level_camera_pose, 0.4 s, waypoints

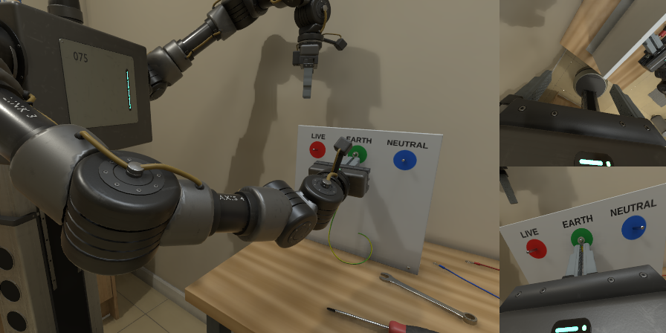R 239 129 604, 58 -17 79, 81 0 -59, 5. L 163 -29 789, 0 100 0, -21 0 -98, 110. Base. Camera 375, 0 23 97, 100 -2 0
R560532401558483579581500441005 L541493447500600500479500402110 B500500500

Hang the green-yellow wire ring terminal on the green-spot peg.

R561533402559483579580500441000
